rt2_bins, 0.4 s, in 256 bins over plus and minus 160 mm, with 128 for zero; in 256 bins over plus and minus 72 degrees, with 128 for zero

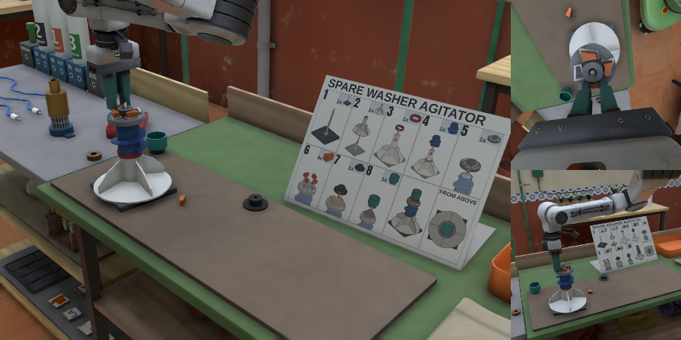R 665 232 207, 0 0 -100, -100 10 0, 19. Base. Camera 39 -763 635, 64 62 -46, 69 -72 1

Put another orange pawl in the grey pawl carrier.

0 128 129 129 129 128 128 162 128 128 128
